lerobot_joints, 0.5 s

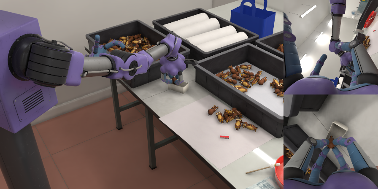R joints 57 -3 24 28 -71 -138, 853 -174 64, 35 18 -92, -87 43 -25, 22, tips 0 -21 179, 22 1 179, 0 22 178, -20 0 179. L joints 22 -3 64 141 -100 -10, 636 -16 278, 13 -92 38, -80 -32 -51, 47, tips 0 34 179, 145 0 159, 0 -33 179, -146 0 157. Camera -514 -986 1039, 66 50 -56, 56 -82 -7
{"right_j1.pos": 57.3, "right_j2.pos": -2.9, "right_j3.pos": 23.8, "right_j4.pos": 28.5, "right_j5.pos": -70.6, "right_j6.pos": -137.7, "right_grip.pos": 11, "right_thumb_x.pos": 0.0, "right_thumb_y.pos": -20.5, "right_thumb_z.pos": 179.0, "right_index_x.pos": 22.1, "right_index_y.pos": 0.6, "right_index_z.pos": 178.6, "right_middle_x.pos": 0.2, "right_middle_y.pos": 21.5, "right_middle_z.pos": 178.1, "right_ring_x.pos": -20.1, "right_ring_y.pos": 0.4, "right_ring_z.pos": 179.0, "left_j1.pos": 21.7, "left_j2.pos": -2.8, "left_j3.pos": 63.6, "left_j4.pos": 141.2, "left_j5.pos": -100.3, "left_j6.pos": -10.0, "left_grip.pos": 24, "left_thumb_x.pos": 0.0, "left_thumb_y.pos": 33.5, "left_thumb_z.pos": 179.1, "left_index_x.pos": 145.0, "left_index_y.pos": 0.0, "left_index_z.pos": 158.5, "left_middle_x.pos": 0.0, "left_middle_y.pos": -33.5, "left_middle_z.pos": 178.6, "left_ring_x.pos": -146.0, "left_ring_y.pos": 0.0, "left_ring_z.pos": 157.2}

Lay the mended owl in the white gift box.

{"right_j1.pos": 57.3, "right_j2.pos": -2.9, "right_j3.pos": 23.6, "right_j4.pos": 28.4, "right_j5.pos": -70.5, "right_j6.pos": -137.7, "right_grip.pos": 15, "right_thumb_x.pos": 0.0, "right_thumb_y.pos": -24.4, "right_thumb_z.pos": 178.9, "right_index_x.pos": 25.5, "right_index_y.pos": 0.6, "right_index_z.pos": 178.9, "right_middle_x.pos": 0.1, "right_middle_y.pos": 24.9, "right_middle_z.pos": 178.5, "right_ring_x.pos": -23.6, "right_ring_y.pos": 0.3, "right_ring_z.pos": 179.4, "left_j1.pos": 21.7, "left_j2.pos": -2.8, "left_j3.pos": 63.6, "left_j4.pos": 141.3, "left_j5.pos": -100.3, "left_j6.pos": -10.0, "left_grip.pos": 24, "left_thumb_x.pos": 0.0, "left_thumb_y.pos": 33.6, "left_thumb_z.pos": 179.1, "left_index_x.pos": 145.5, "left_index_y.pos": 0.0, "left_index_z.pos": 158.3, "left_middle_x.pos": 0.0, "left_middle_y.pos": -33.6, "left_middle_z.pos": 178.6, "left_ring_x.pos": -145.7, "left_ring_y.pos": 0.0, "left_ring_z.pos": 157.4}
